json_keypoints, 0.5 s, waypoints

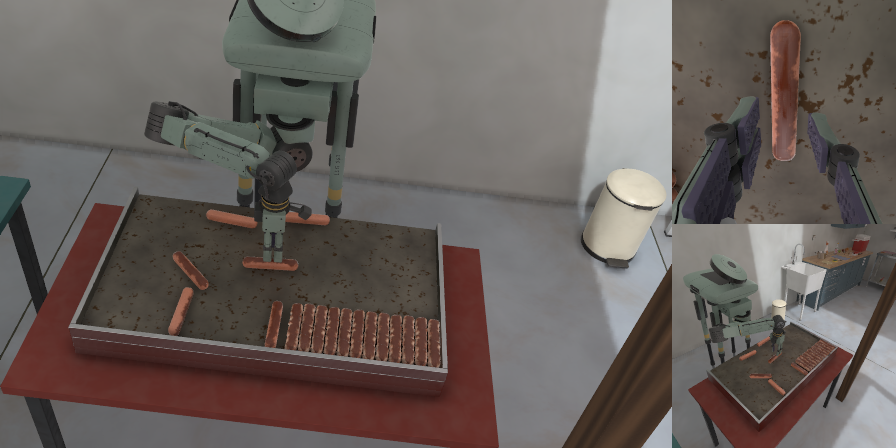R 580 9 68, -1 0 -100, -100 -8 1, 38. Base. Camera 1789 153 1284, -74 0 -68, -8 99 9
{"arm": {"points": [581.0, 9.5, 188.3, 609.2, 11.7, 68.1, 551.4, 7.0, 68.5]}, "base": [0.0, 0.0, 0.000]}

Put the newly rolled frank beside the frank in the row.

{"arm": {"points": [581.0, 6.8, 163.2, 608.9, 9.0, 42.9, 551.0, 4.3, 43.5]}, "base": [-0.1, -0.1, 0.000]}
